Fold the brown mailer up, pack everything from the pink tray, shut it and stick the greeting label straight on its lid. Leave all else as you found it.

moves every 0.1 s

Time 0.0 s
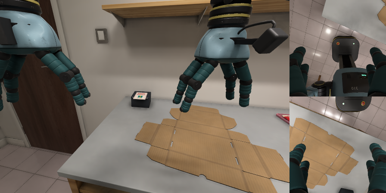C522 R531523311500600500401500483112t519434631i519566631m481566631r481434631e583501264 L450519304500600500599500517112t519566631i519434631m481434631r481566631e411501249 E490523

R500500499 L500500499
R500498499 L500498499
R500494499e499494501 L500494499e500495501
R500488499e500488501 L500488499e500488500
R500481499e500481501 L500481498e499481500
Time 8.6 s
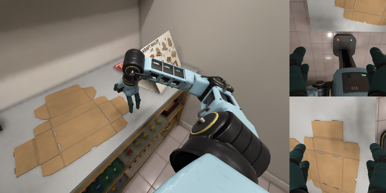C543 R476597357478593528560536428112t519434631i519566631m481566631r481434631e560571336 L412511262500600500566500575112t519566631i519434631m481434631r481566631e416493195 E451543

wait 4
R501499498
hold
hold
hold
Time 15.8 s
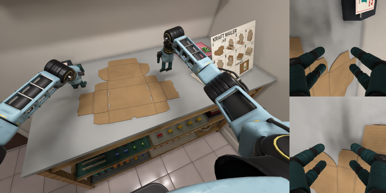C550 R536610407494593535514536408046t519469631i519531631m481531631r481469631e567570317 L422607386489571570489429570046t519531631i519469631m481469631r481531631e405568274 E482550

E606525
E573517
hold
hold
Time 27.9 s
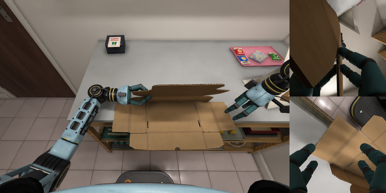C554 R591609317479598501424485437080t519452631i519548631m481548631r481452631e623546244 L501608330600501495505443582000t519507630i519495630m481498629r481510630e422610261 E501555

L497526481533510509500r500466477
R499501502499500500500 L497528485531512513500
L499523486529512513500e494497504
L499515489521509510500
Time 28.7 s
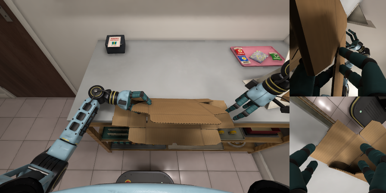C554 R591609316479598501424484438080t518452631i519548631m481548631r481452631e624546243 L500614325598513488518423562000t519508630i519495630m481496629r481509629e420610260 E501555

L501478541444486490500
L501481548439490495500
L502487554436494499500e514483542
L502498558434498501500e518476551
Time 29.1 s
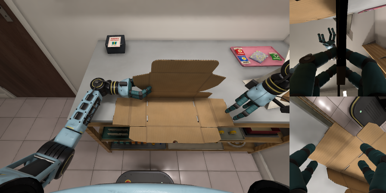C554 R591609316479598501424484437080t518452632i519548631m481548631r481452631e624546243 L501606343600499496503486599000t519508630i519495629m481496629r481509629e424607269 E501555

L502506557437499502500e520471551
L502509540454499502500
L502508520474499502500
hold
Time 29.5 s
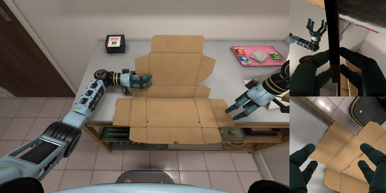C554 R591609316479598500424484438080t518452632i519548631m481548631r481452631e624546242 L501607355600499497503533594000t519507630i519495630m481497629r481509629e429599282 E501555

L500502500
hold
hold
hold
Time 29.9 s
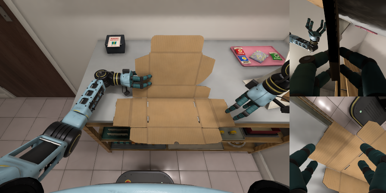C554 R591609316479598500424484438080t518452632i519548631m481548631r481452631e623546242 L502607355600499497503535593000t519507630i519495630m481497629r481509629e429599282 E501555

hold
hold
R499500500
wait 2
R499499499
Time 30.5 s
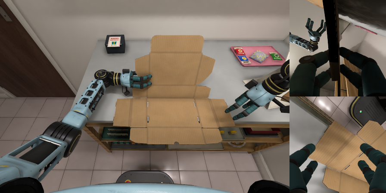C554 R591609316479598500424484438080t518452632i519548631m481548631r481452631e623546243 L502607355600499497503536593000t519507630i519495630m481497629r481509629e429599282 E501555

hold
hold
R478497507499509496500t500511499i500487500m500488500r500512500 L499502499t500487493i500518489m500518489r500483491
R458495516498517492500 Lt500499500i500499500m500499500r500499500
R441492523498523489500t500511500i500487500m500488500r500512500 Lt500502500i500498500m500498500r500502500
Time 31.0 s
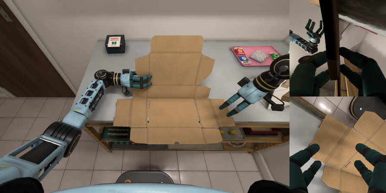C554 R583608319484599501416487447061t519461631i519538631m481539631r481461631e623552247 L502608355600499498503535593000t519508630i519493630m481495630r481510630e429599282 E501555

R437491526498525488500t500503500i500499500m500498500r500502500 L495500500t500504500i500497500m500496500r500504500
R436492524498526488500t500508500i500488499m500488499r500512499 L475495502t500511500i500488500m500487500r500511500
R435496521498525489500t500505500i500495500m500495500r500505500e460530565 L451489503t500522500i500475500m500476501r500524500
R435505514499524493500t500505500m500495500r500505500e464514554 L435485501t500518500i500479500r500519501
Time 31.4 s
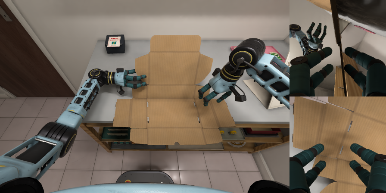C554 R562607327498600500404498474046t519468631i519530631m481531631r481469631e612569267 L492606356600500498502536593031t519524631i519477631m481479630r481526630e426599282 E501555

R435515507500522496500t500510499i500487498m500487498r500514498e466511543 L434484494502499499500t500511500i500487500m500486501r500509501
R437523502500521499500t500501500i500500501m500499500r500501500e467516533 L451488472506497497500
R442529499500519500500i500502500 L471492448510494496500
R459540498500513501500i500506501 L486496429512492494500e476532419
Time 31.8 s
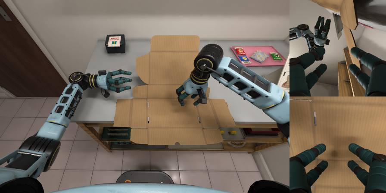C554 R542614329501600500400501497041t519471631i519528631m481528631r481472631e601573280 L477602346600498503498529596045t519531631i519470631m481470631r481530631e414602271 E501555

R478550498 L491496421514491494500m500499500e484526411
R493545498m500502500 L493497420514491493500
R500531498501501501500 L495498420514491493500
R502519499 L496504422511493494500
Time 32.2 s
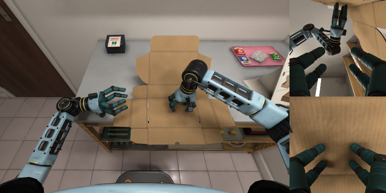C554 R539628329500600500400500501044t519470631i519530631m481530631r481470631e597579281 L475602320599490514488514598045t519531631i519470631m481470631r481530631e409609241 E501555

R501513499 L498511423508495495500
L499519425505498497500e509486425
L502526429
R502510499 L503538440
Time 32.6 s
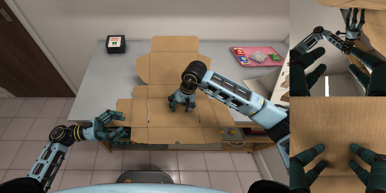C554 R539628330500600500400500501044t518469631i519529630m481530631r481469631e597579282 L474608297598486517484509598045t519531631i519470631m481470631r481530631e412605215 E501555

Ri500502501m500501501 L504551452
L504563464
L507569472
L515568483
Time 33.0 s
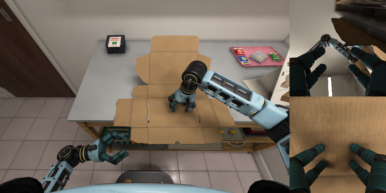C554 R539628330500600500400500501044t518469631i519530630m481530631r481470631e597579282 L476629284597485516485508598045t519531631i519470631m481470631r481530631e416603207 E501555

Rt500500501 L525560492e522516517
Ri500502501 L542540500e527515515
Ri500503502r500500501 L557519504
Rt500501501 L567504505
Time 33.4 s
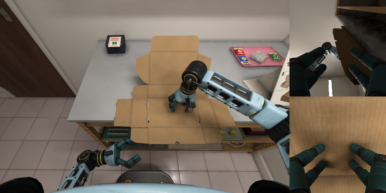C554 R539628330500600500400500501044t518469631i519530631m481530631r481470631e597579282 L490642284598484516485508599045t519531631i519470631m481470631r481530631e424608212 E501555

L566498506
Rm500501501 L548497504
hold
Ri500503501r500498500
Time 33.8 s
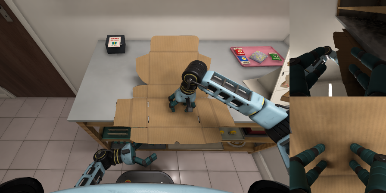C554 R539628330500600500400500501044t518470631i519530631m481531631r481470631e597579282 L505641285598485516486508599045t519531631i519470631m481470631r481530631e431610214 E501555

L502499501
Rt500500501
Rm500501500
L500500501
Rr500501500
Rt501499501r500501500 L500501503
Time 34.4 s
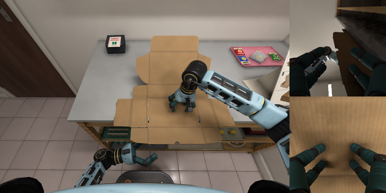C554 R539628330500600500400500501044t518470631i519530631m481531631r481469631e597579282 L505641285598486516485509599045t519531631i519470631m481470631r481530631e432610214 E501555

Rt501499500
Ri500504501
hold
hold
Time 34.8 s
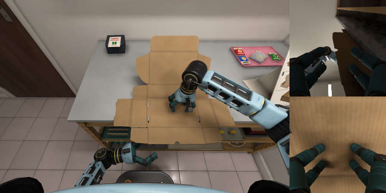C554 R539628330500600500400500501044t519470631i519530631m481531631r481469631e597579282 L505641285598486516485509599045t519531631i519470631m481470631r481530631e432610214 E501555

Ri500504501 L501489497496500500500
Rt500499501 L501477495492500501500e496492482
L501467495485500502500
L500464499479500502500
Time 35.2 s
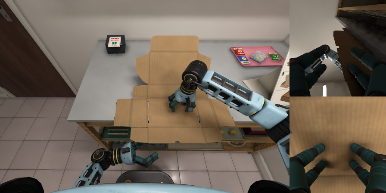C554 R539628330500600500400500501044t519470631i519530631m481531631r481469631e597579282 L505634284598490517485519597045t519531631i519470631m481470631r481531631e430608210 E501555

L500463504475499502500
Rt500498501 L500463508472499503500
L501464512468498505500r500499500e481495499
Ri500504501 L501467515464497507500e481498506
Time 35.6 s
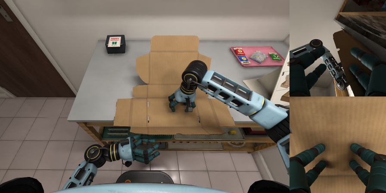C554 R539628330500600500400500501044t519470631i519530631m481531631r481469631e597579282 L505623286598501520482551584045t519531631i519470631m481470631r481532631e424605206 E501555

L502469519462495509500r500498500e485503512
L503473522461494510500e493508519
L504476526462492511500r500498500e504514526
Ri500505501 L505480529464491513500r500498500
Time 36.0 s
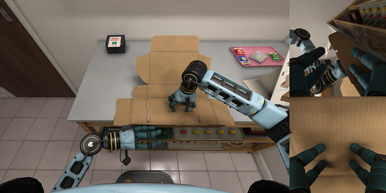C554 R539628330500600500400500502044t519470631i519530631m481531631r481469631e597579282 L506614293595522521470580552045t519531631i519470631m481470631r481531631e421607211 E501555

Rm500501500 L505488534474494519500
Rm500500499 L505496536485499526500
Rm500500499 L504506538494504530500
Rm500499500 L504512535498506531500
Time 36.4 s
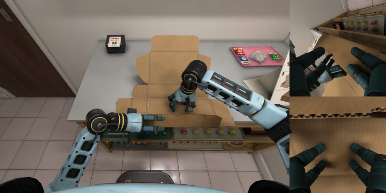C554 R539628330501600500400501502044t519470631i519530631m481531630r481469631e597579282 L508613304585551516447576537045t519531631i519470631m481470631r481527631e426614231 E501555

Rt500497500 L502511526500505523500r500503500
L500506512500503511500r500505500
L498497492500498492500
L494489476501494477500r500507501
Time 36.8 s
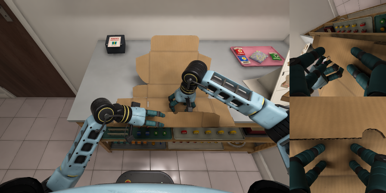C554 R539628330500600500400500502044t519470631i519530631m481530631r481469631e597579281 L508614306581557515442572538045t519531631i519470631m481470631r481526630e427615242 E501555

L483484464505494470500r500508501
Rm500500501 L472483463510498472500r500508501e472477421
Rt500496501 L466487475518509485500r500507501
L464492491527519500500
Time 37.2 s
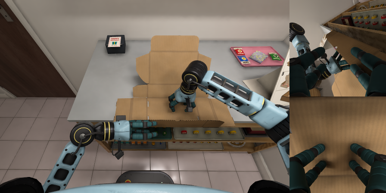C554 R539628330500600501400500502044t519470631i519530631m481530631r481469631e597579282 L499608295593532519463579549045t519531631i519469631m481470631r481533631e419609219 E501555

Rm500501500 L464497503534527513500r500502500
L464500509537531519500
Rr500501500 L465501511539532521500r500497500
Ri500506502 L465501512539532522500r500496500
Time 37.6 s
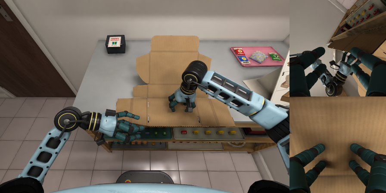C554 R539628330500600500400500502044t519469631i519530631m481530631r481469631e598579281 L488608297589546504474543587045t519530631i519469631m481470631r481534631e405606230 E501555

L465500512540532522500t500500501e470485540
Rt500497502m500502501 L466500511538531522500e474484533
L476500508527522516500
L487501504514512509500
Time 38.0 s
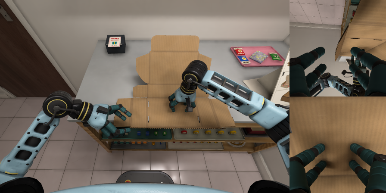C554 R539628330500600500400500502044t519470631i519530631m481530631r481470631e598579282 L477608300577564500499502600045t519531632i519469631m481470631r481531631e396601241 E501555

Rm500502500
Rt500496501
L501500501
Ri500507501
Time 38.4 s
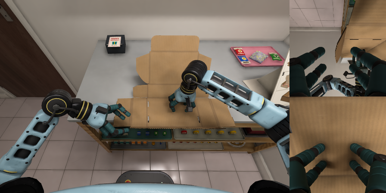C554 R539628330500600500400500502044t519470632i519530631m481531631r481470631e597579282 L477608300576565499501500600045t519531632i519469631m481470631r481531631e395601242 E501555

hold
Rt500496500 L504507500500500502500
L509519501500500505500
L513529502500500508500
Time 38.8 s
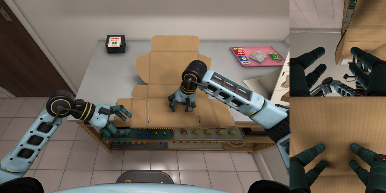C554 R539628330500600500400500502044t519469631i519530631m481531631r481470631e597579282 L478612300574568499501500600045t519531632i519469631m481470631r481531631e396601243 E501555

L516534504500500510500
Rr500499500 L515529511500500511500
Ri500508501 L513518523500500511500
L512507533500500511500
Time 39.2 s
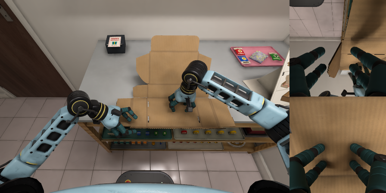C554 R539628330500600500400500502044t519469631i519530631m481531631r481470631e597579282 L483621305565576499502500600045t519531632i519469631m481470631r481531631e400603249 E501555

L512499538500499510500
L516495537501499510500
Rm500500501 L523492532501499510500
L531491525501500512500m500502500e537497544
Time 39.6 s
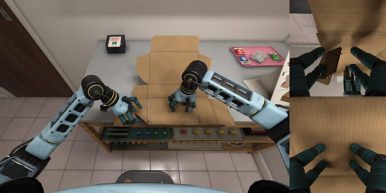C554 R539628330500600500400500502044t519469631i519530631m481531631r481470631e598579281 L488620317556583499501500600045t519531632i519469631m481468631r481531631e408603264 E501555

Ri500509502r500499501 L538493518501500515500
L541497510501500519500m500502500
L543503504501499522500m500503500e545483544
Rt500497501 L541509496501499525500e540477543
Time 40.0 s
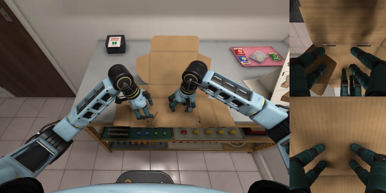C554 R539628330500600500400500502045t519469631i519530631m481531631r481470631e598579281 L500619320540592499502501600045t519531632i519469631m481470631r481531631e423600279 E501555

L536514488501499526500e536473540
L526514486501500521500e528477529
Ri500509501 L514510490501500513500e517485516
Rm500499499r500498500 L498498502500500500500m500499500e493491507
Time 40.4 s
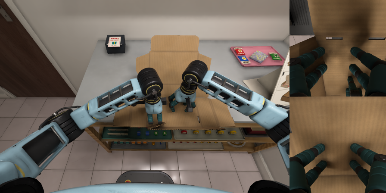C554 R538628330500600500400500502045t519470631i519531631m481531632r481470631e597579281 L509623317515599500501500600045t519531632i519469631m481471631r481531631e433593290 E501555

L480482515500500487500m500498500e467495499
L464471526500500480500
Rt500496502r500497501 L455466532500500479500
L452467534500500481500
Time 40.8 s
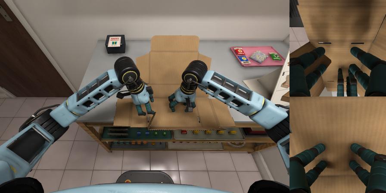C554 R539628330500600500400500502045t519470631i519531631m481530631r481470631e597579281 L498614325534594500501500600045t519531632i519469631m481470631r481531631e421591289 E501555

Rr500497501 L451468534500500483500
Rt500496501 L454475539500500488500
L460485547500500495500
Rt500495501 L469496552500500500500
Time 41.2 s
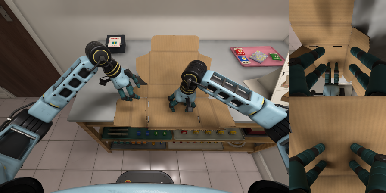C554 R539628330501600500400501501045t519470632i519531631m481530631r481469631e597579282 L484607339546589500501500600045t519531632i519469631m481470631r481531631e410587287 E501555

Rr500498500 L476504552500500503500
L486514541
L497525525
L507533510
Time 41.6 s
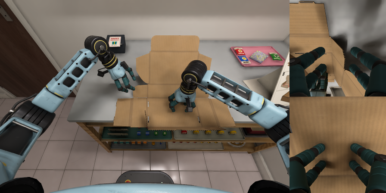C554 R539628329501600500400501501045t519470632i519531631m481530631r481469631e597579281 L479612351544590499501501600045t519531632i519469631m481470631r481531631e413583292 E501555

L511536500
L512530490501500499500
L511519478501500496500e495519482
Rt500495501i500508502r500499500 L511507468500500493500
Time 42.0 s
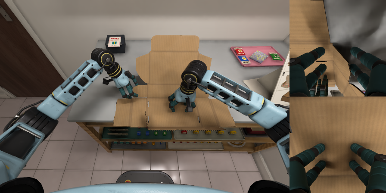C554 R539628329501600500400501502045t519470631i519531631m481530631r481468631e597579281 L482621348545589500501500600045t519531632i519469631m481470631r481531631e413587289 E501555

Rt500495500 L512499463500500490500
Rr500500499 L516495464500500491500
L523493468
Rr500501500 L530492474499500501500r500498499
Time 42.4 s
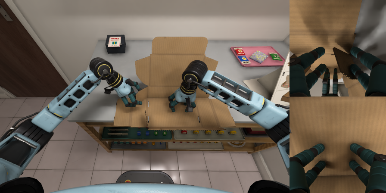C554 R539628329500600500400500502045t519469631i519530631m481530631r481468631e598579281 L489619336553585500501499600045t519531632i519469631m481470631r481532631e410593282 E501555

Rr500501500 L537494482499500509500r500497499
L541499489499500517500
Ri500510502 L543504495500501522500
Rr500501501 L541510503500501526500r500498500
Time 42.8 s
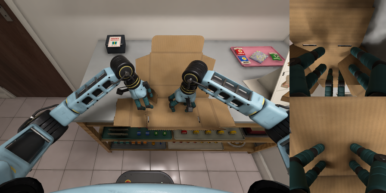C554 R539628330500600500400500502045t519469631i519530631m481530631r481468631e598579281 L500619332540592499501500600045t519531632i519469631m481470631r481530630e420591288 E501555

Rt500497501 L537514512501500527500
Rr500501501 L527514514501500523500
Ri500509501 L515509510501500514500r500501501
Ri500509501r500501500 L498496501501500502500r500502501
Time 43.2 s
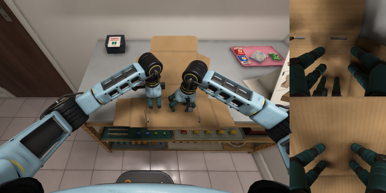C554 R538628329500600500400500502045t519470631i519532631m481530631r481470631e597579281 L509624335513599499501501600045t519531632i519469631m481470631r481528631e437584297 E501555

L481479490501500489500
Ri500508501 L467465483500500478500r500502500
Rr500499500 L459458480500500471500r500502500e435520471
Ri500507501 L455457480499500470500e436519463
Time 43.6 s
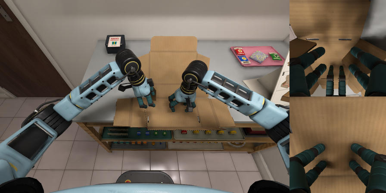C554 R539628329500600500400500502046t519470631i519531631m481530631r481470631e597579281 L500612330537593500501499600045t519531632i519469631m481470631r481530631e423588292 E501555

L452459478498499471500
Rt500496501r500500501 L456467477492493473500
L467479474482485475500
Rr500500501 L478490473473478475500
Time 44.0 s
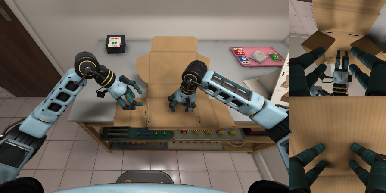C554 R539628330500600500400500502046t519469631i519531631m481530631r481469631e598579281 L487602322564577497491511599045t519531632i519469631m481470631r481531631e405594278 E501555

L484496472467474475500
L486498472465473475500
L486499471465472475500e486517436
Ri500507502 L487499471465472475500e490515430
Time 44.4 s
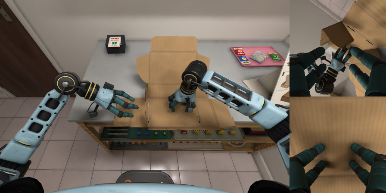C554 R539628330501600500400501502046t519469631i519531631m481530631r481469631e598579281 L483600313585553495471553580045t519531632i519469631m481470631r481531631e398599259 E501555

L487499470465472475500e495511425
L488501470465473475500e500505420
L488506471465473476500e508501417
Rt500497501 L489520472467474477500
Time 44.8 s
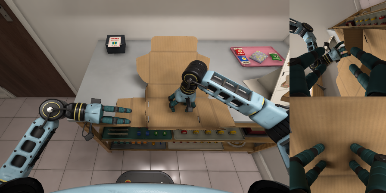C554 R539628330500600500400500502045t519469631i519530631m481530631r481469631e598579282 L479600303596528508472586542045t519531632i519469631m481470631r481531631e398602233 E501555

L490542474470476479500
L491560476472477480500
Rt500498501 L492570477474479482500
L494574481478483486500e537498462
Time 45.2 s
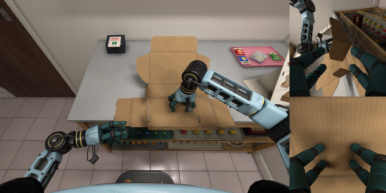C554 R539628330500600500400500502045t519469631i519531631m481530631r481469631e597579282 L475619296596510528488599506045t519531632i519469631m481470631r481531631e407600209 E501555

L497576488487489492500
L499572497494495497500
Rr500500499 L500565507
L500549511
